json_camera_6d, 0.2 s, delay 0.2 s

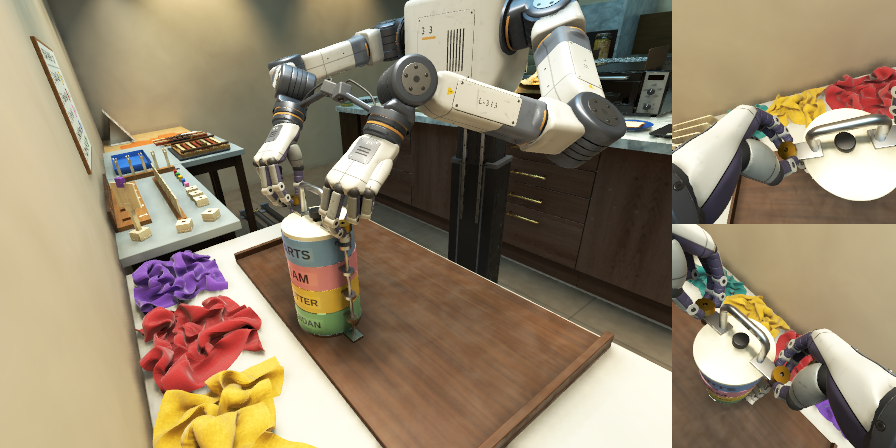R -83 -52 684, 26 92 30, -61 40 -68, 18, tips 13 31 124, 24 65 125, 6 64 125, -10 40 64, -21 39 57. L 13 -1 558, -6 83 55, 62 -40 68, 18, tips 19 -31 124, 24 -65 125, 6 -64 124, -10 -40 63, -21 -39 57. Base. Camera 488, -10 -90 -43
{"right": {"position": [-0.083, -0.052, 0.684], "rotation": [0.748, 0.006, -0.664, -0.610, 0.400, -0.684], "gripper": 0.018, "thumb": [0.013, 0.031, 0.124], "index": [0.024, 0.065, 0.125], "middle": [0.006, 0.064, 0.125], "ring": [-0.010, 0.040, 0.064], "little": [-0.021, 0.039, 0.057]}, "left": {"position": [0.013, -0.001, 0.558], "rotation": [-0.786, -0.378, 0.489, 0.615, -0.402, 0.678], "gripper": 0.018, "thumb": [0.019, -0.031, 0.124], "index": [0.024, -0.065, 0.125], "middle": [0.006, -0.064, 0.124], "ring": [-0.010, -0.040, 0.063], "little": [-0.021, -0.039, 0.057]}, "base": [0.000, 0.000, 0.000]}

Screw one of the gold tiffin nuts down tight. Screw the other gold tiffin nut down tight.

{"right": {"position": [-0.082, -0.052, 0.684], "rotation": [0.436, 0.150, -0.888, -0.879, 0.285, -0.383], "gripper": 0.003, "thumb": [0.020, 0.064, 0.109], "index": [0.021, 0.047, 0.119], "middle": [0.005, 0.047, 0.118], "ring": [-0.010, 0.040, 0.059], "little": [-0.021, 0.039, 0.054]}, "left": {"position": [0.013, -0.001, 0.556], "rotation": [-0.476, -0.522, 0.708, 0.879, -0.282, 0.384], "gripper": 0.002, "thumb": [0.019, -0.063, 0.109], "index": [0.021, -0.046, 0.118], "middle": [0.006, -0.050, 0.118], "ring": [-0.010, -0.040, 0.059], "little": [-0.021, -0.039, 0.053]}, "base": [0.000, 0.000, 0.000]}
